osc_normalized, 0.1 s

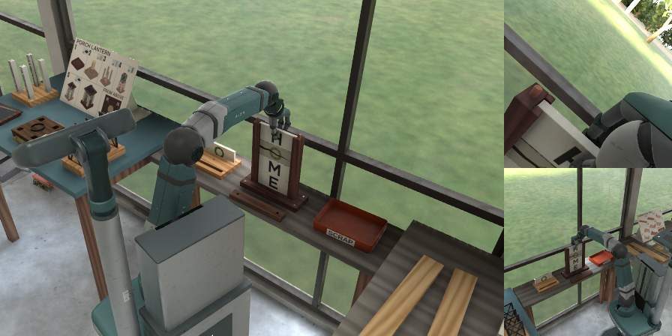R 204 -561 257, 1 0 -100, 20 -98 0, 8, tips 15 36 124, 22 59 125, 4 59 125. Base. Camera -746 423 1118, 59 -54 -59, -66 -75 3

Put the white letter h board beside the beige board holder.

[0.000, 0.001, 0.056, 0.000, 0.000, 0.000, 1.00, 0.000, 0.000, 0.000, 0.000, 0.000, 0.000, 0.000, 0.000, 0.000, 0.000, 0.000, 0.000]
